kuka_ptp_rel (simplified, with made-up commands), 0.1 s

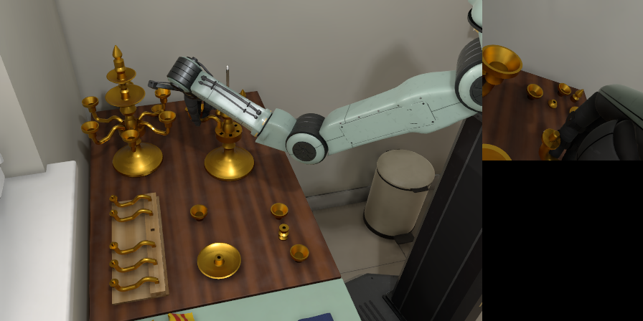R joints 47 46 68 -39 -106 72, 455 -577 161, 1 -1 -100, -67 -74 0, 6, tips 19 43 148, 31 68 150, 8 68 150, -14 52 67. Torso joints 608. Base. Camera 818 476 1009, -32 -66 -68, -90 43 0

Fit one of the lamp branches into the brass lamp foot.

PTP_REL {A1 0.02, A2 -0.18, A3 -0.16, A4 0.18, A5 0.56, A6 -0.16}
GRIP(0.0)
